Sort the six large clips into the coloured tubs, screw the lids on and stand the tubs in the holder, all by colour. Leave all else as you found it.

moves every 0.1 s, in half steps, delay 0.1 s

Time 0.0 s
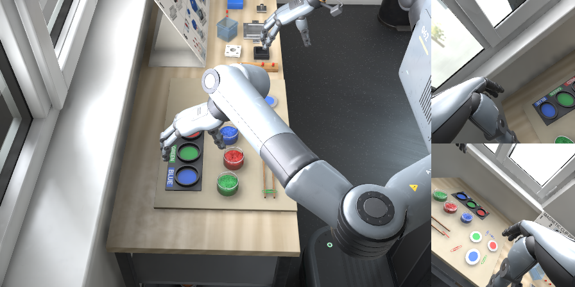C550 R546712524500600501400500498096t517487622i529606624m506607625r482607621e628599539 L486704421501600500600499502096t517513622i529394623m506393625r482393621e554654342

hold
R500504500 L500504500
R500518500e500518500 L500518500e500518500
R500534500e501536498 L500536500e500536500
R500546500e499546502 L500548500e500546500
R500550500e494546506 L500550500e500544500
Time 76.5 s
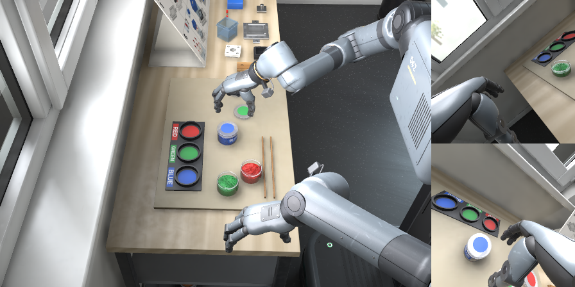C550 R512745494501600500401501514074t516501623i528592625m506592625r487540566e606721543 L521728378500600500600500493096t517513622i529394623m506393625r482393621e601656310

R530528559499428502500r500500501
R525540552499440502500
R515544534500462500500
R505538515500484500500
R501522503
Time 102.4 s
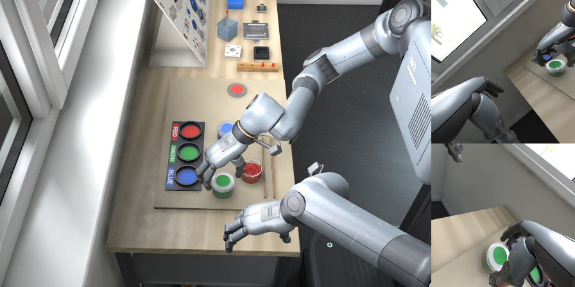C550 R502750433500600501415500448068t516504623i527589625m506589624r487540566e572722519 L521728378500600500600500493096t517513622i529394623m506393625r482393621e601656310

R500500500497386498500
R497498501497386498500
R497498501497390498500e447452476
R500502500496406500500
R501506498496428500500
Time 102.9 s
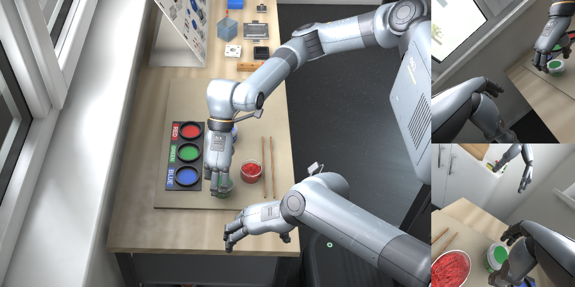C550 R502750433501600500501500400068t517504624i527589625m506589624r487540567e560708519 L520728378500600500600500493096t517513622i529394623m506393625r482393621e601656310

R501506498498458499500
hold
R500502500
hold
hold
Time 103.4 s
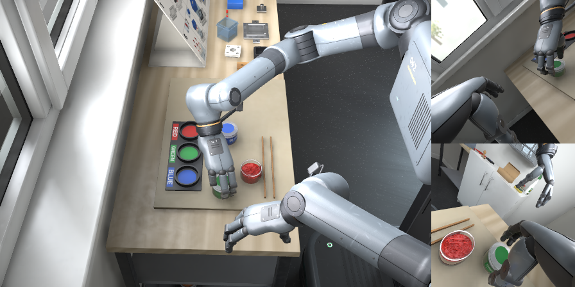C550 R502751433501600499526498403068t517504624i527589625m506589624r487540567e557707515 L521728378500600500600500493096t517513622i529394623m506393625r482393621e601656310

hold
Rt500504500i499494500m500494500
Rt500510500i499488500m500489500
Rt500511500i499488500m500488500
Rt500510500i500497500m500489500
Rt501505500i500499500m500499500
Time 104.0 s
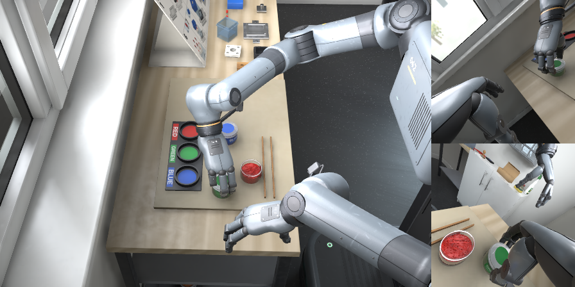C550 R502751433501600499526498403054t516509624i527580625m506580625r487540567e557707515 L521728378500600500600500493096t517513622i529394623m506393625r482393621e601656310

Rt501516498i500493499m500495498r500500497
Rt502527496i499487499m500489497
Rt502529495i499486498m500487497r500500497
R500502500500514500500t502530494i499483497m500484496r500500497
R498506499502542501500r500500497
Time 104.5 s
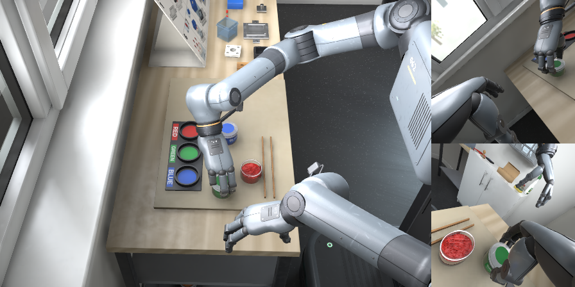C550 R502751433502600499522498403052t516511624i527580625m506581624r487540563e557708516 L521728378500600500600500493096t517513622i529394623m506393625r482393621e601656310

R498508499501572503500r500500497
R499510502502596501500i499484498r500500497
R499510502500610500500e556548526
R499512502500614500500r500501498e557562498
R499514502500614500500
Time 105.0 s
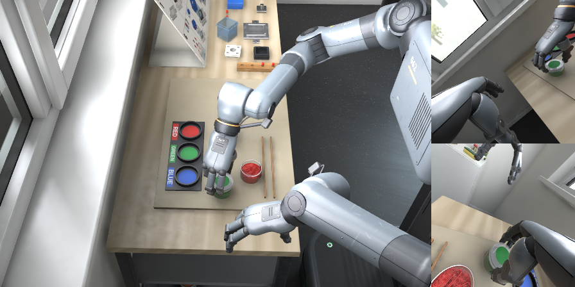C550 R501752433499600499441499420052t515511623i527579625m506580624r487541559e569718522 L521728378500600500600500493096t517513622i529394623m506393625r482393621e601656310

R499518502501614498500
R499520502501614498500t505530495r500501498
R501522503503616499500
R501524503504614498500
R501526503502614497500t503530494r500501500e488510402
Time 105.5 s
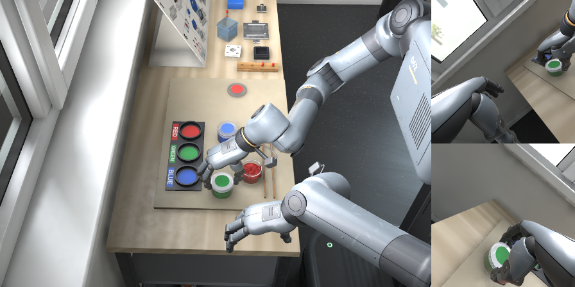C550 R501752432498600499401498512052t515511623i526579625m506580624r487542556e575731502 L521728378500600500600500493096t517513622i529394623m506393625r482393621e601656310

R502528504502606497500e478494415
R502526504504590498500e487492420
R502526504503560495500
R502526504503528495500
R502526504502510497500
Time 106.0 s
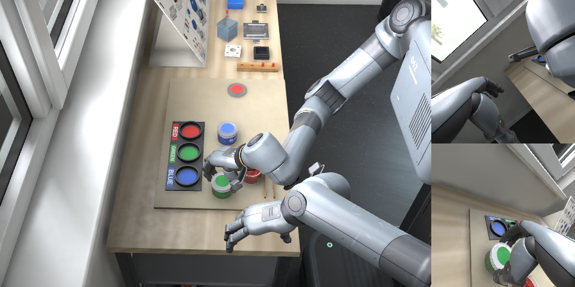C550 R501752432497600501428497569052t511511623i526578624m506581624r486543557e571729485 L521728378500600500600500493096t517513622i529394623m506393625r482393621e601656310

hold
hold
R501512503t504515499i499492499m500492499
R499502502t499500500i500499500m500499500
R498500499t500499500i500501500m500501500
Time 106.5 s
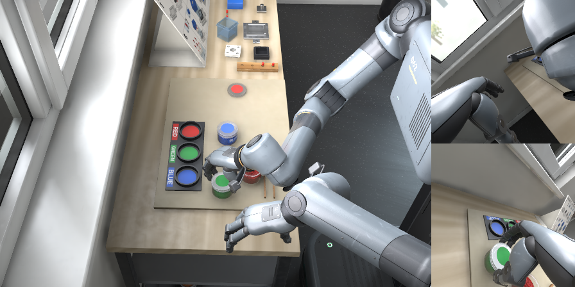C550 R501752433498600501428498570054t511510623i526579625m506581624r486543557e571729485 L521728378500600500600500493096t517513622i529394623m506393625r482393621e601656310

R500502500t500499500i500502500m500502500
Rt501499500i500503500m500502500
R500498500t500499500i500503500m500503500
R499484502t503493500i501509500m500508500r500499504
R499466506500496500500t504492500i501510500m500509500r500499505e511506485
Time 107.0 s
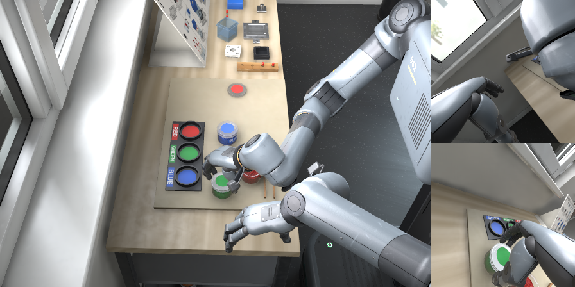C550 R500751433499600501429498570063t511506623i527584625m506586624r486543558e570728484 L521728378500600500600500493096t517513622i529394623m506393625r482393621e601656310

R503452534500486500500t505495501m500506501r500499505e517514510
R508448565498472499500r500499505
R509468596498460499500r500499504
R512490614500450500500r500499504
R514504622500446500500
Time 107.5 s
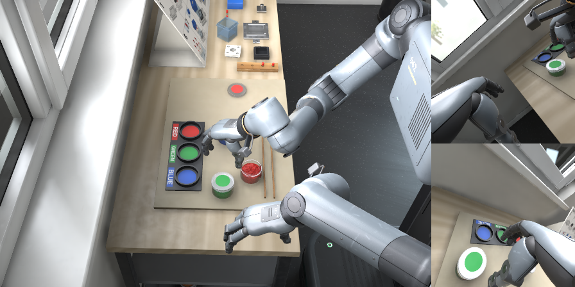C550 R503741452499600500412499547074t516501624i528592625m506592625r487541565e578733501 L521728378500600500600500493096t517513622i529394623m506393625r482393621e601656310

R515508620498446499500e574500631
R515510620500448500500e579486626
R515508620500448500500
R513508619500446500500
R513508619500446500500
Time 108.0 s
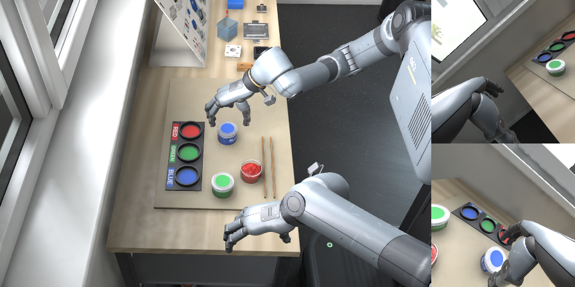C550 R507744484500600500400500498074t516501624i528592625m506592625r487540567e601728533 L521728378500600500600500493096t517513622i529394623m506393625r482393621e601656310

R515508620500448500500
R516508619498448499500
R514510618498446499500
R513514617500448500500
R513524605500454500500e519470523
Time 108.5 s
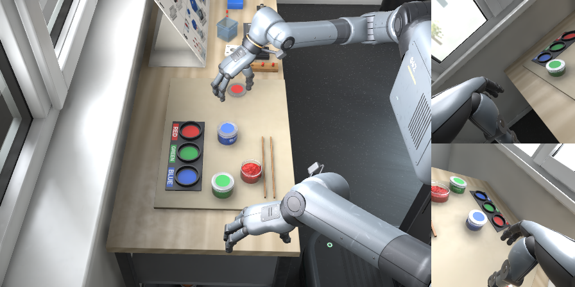C550 R511746516501600499413500450074t516501624i528592625m506592625r487540567e616714550 L521728378500600500600500493096t517513622i529394623m506393625r482393621e601656310

R511536588500460500500
R508544553500474500500
R504540521500488500500
R502524504
R500508500
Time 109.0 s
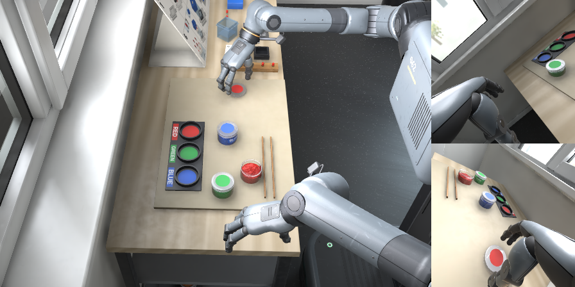C550 R513755529501600499425500433074t516501624i528592625m506592625r487540567e618713550 L521728378500600500600500493096t517513622i529394623m506393625r482393621e601656310

hold
hold
R501502498t501502500i500499500m500498500
R500514496501500503500t501503500i500497500
R501526494500498504500t501501500i500499500
R502526497
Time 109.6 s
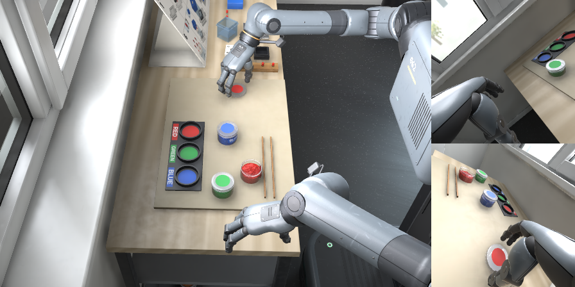C550 R513758528499600499426499433070t517503624i527590625m506591625r487540567e618715550 L521728378500600500600500493096t517513622i529394623m506393625r482393621e601656310

R501520498
R500516500
R502514501t500501500
R501510503t500502500
hold
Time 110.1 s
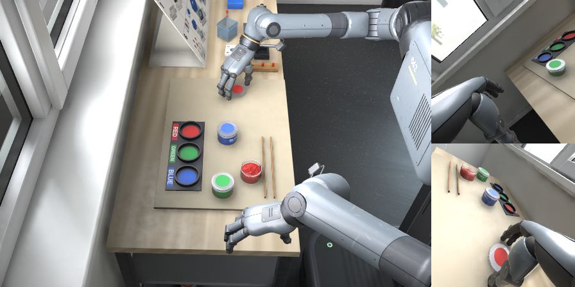C550 R513759528499600500426499433072t517502623i528590625m506591625r487540567e618715549 L521728378500600500600500493096t517513622i529394623m506393625r482393621e601656310

R502508501
Rt500502500
Rt500502500
hold
Rt500505500i500497500m500497499
Rt500510500i499491500m500492500
Rt500514500i499487500m500488500
Rt500514500i499489500m500488500
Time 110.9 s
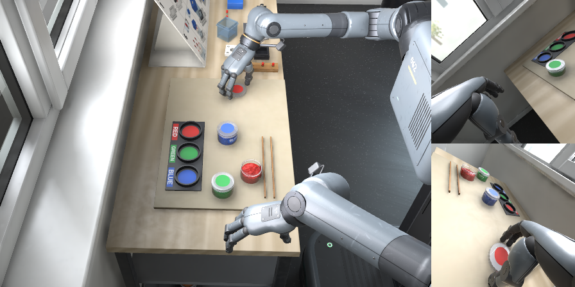C550 R513759528499600500426499433062t517504623i527582625m506585625r487540567e618715550 L521728378500600500600500493096t517513622i529394623m506393625r482393621e601656310

Rt500514501i500495500m500495500
Rt500502500i500501500m500495500
Rt501510500i500496499m500498499r500500499
Rt501519499i499491499m500493498r500500497
Rt502529497i499488498m500490497
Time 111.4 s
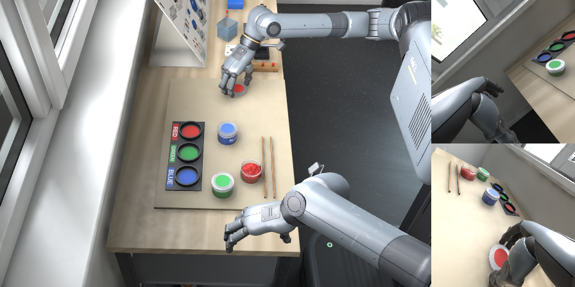C550 R514759528499600500426500433055t516506623i526577624m506577624r487540565e618715550 L521728378500600500600500493096t517513622i529394623m506393625r482393621e601656310

Ri499490499m500492498r500500497
Rt502529496i499489498m500491498r500500497
R498500499r500500497
R497490498r500500497
R498476496i499488498m500490498r500500497
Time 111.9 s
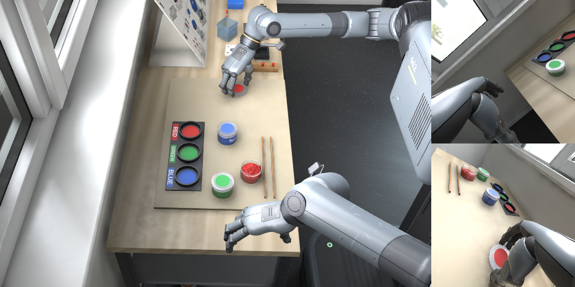C550 R513758528500600499426499433052t516509623i526577624m506578624r487540561e618715550 L521728378500600500600500493096t517513622i529394623m506393625r482393621e601657310

R500460493499496502500
R506450471500484500500r500501498
R506444443500472500500
R507458416500458500500
R509476394500446500500t503526497m500489497r500501499
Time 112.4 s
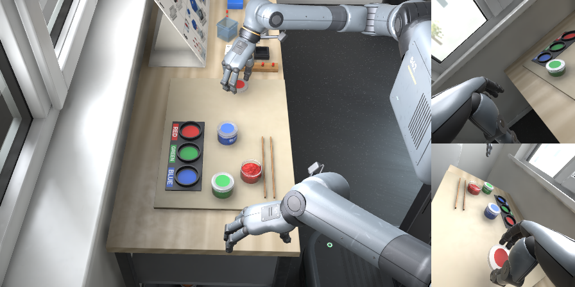C550 R514747517499600499441499419052t516509623i526577624m506578624r487541558e613712552 L521728378500600500600500493096t517513622i529394623m506393625r482393621e601656310

R511486386500442500500
R511490386499442502500
R512492384499440502500
R512492384498440499500
R511490383498442499500
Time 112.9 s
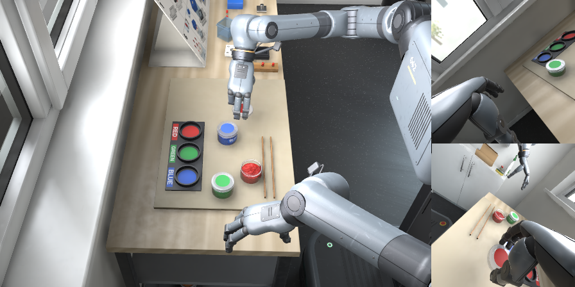C550 R517744486500600499493499400052t516509623i526577624m506578624r487542557e594713547 L521728378500600500600500493096t517513622i529394623m506393625r482393621e601656310

R510490385500442500500
R512492384499442502500
R513492387497442501500
R512492396498446499500
R508494407500454500500
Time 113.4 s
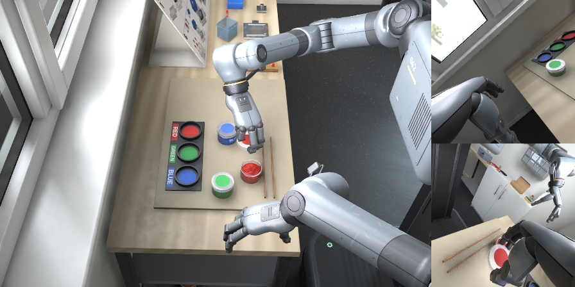C550 R520742455501600499545498411052t516509623i526577624m506578624r487542557e571713530 L521728378500600500600500493096t517513622i529394623m506393625r482393621e601656310

R507502432500466500500
R506506457499478502500
R503508483
R500508496
hold
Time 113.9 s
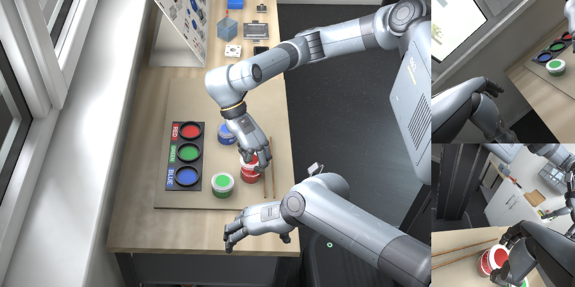C550 R520743445500600499561499420052t516509623i526577624m506578624r487542557e565713522 L521728378500600500600500493096t517513622i529394623m506393625r482393621e601656310

R500502500
hold
hold
R506510506495500504500
R511520509492500509500
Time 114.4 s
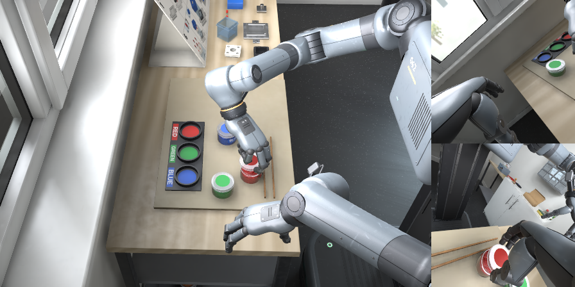C550 R521744445499600497560498420052t516509623i526577624m506578624r487542557e566714523 L521728378500600500600500493096t517513622i529394623m506393625r482393621e601656310

R511524509491500511500
R509520505491500511500
R503514502493500508500
R500508500
R497504498
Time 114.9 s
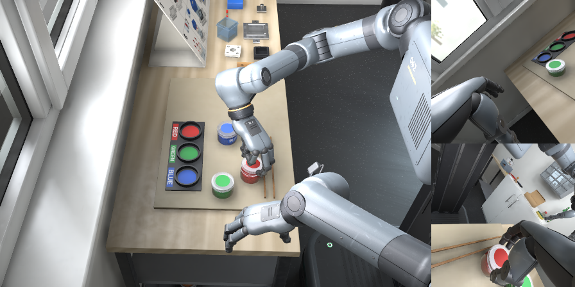C550 R522749446491599491560498420052t516509623i526577624m506578624r487542557e572717526 L521728378500600500600500493096t517513622i529394623m506393625r482393621e601656310

R496502495
R496500495
R495500497501500498500
R495500497505500496500
R495502497508500491500
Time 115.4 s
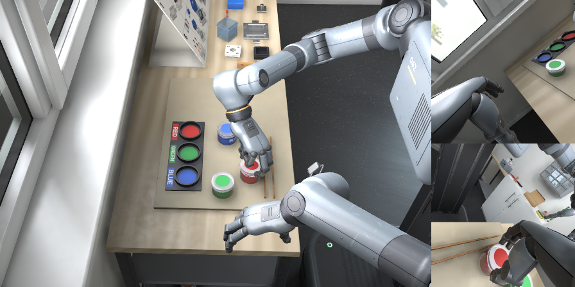C550 R521749445493599493560498420052t516509623i526577624m506578624r487542557e570717525 L521728378500600500600500493096t517513622i529394623m506393625r482393621e601656310

R497504498510500487500
R498506499510504487500
R499508497505528491500
R501510498502558497500
R503510499501586498500e568536535
